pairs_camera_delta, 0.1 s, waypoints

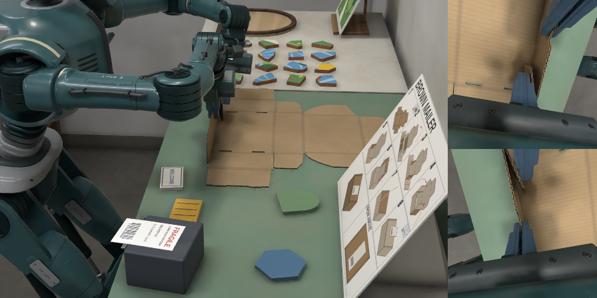R -25 -89 1768, 4 68 73, 100 2 -8, 3. L 6 -127 1846, -10 97 23, -99 -11 4, 0. Base. Camera 814, -1 -88 -47

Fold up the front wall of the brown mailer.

R: position x=+1 y=+11 z=+5 rotation rx=-0.4 ry=+0.0 rz=+0.1 grip=-3 | L: position x=+8 y=-29 z=-6 rotation rx=-0.1 ry=+0.2 rz=-0.4 grip=+20 | base forward=+0 left=+0 turn_left=+0.0
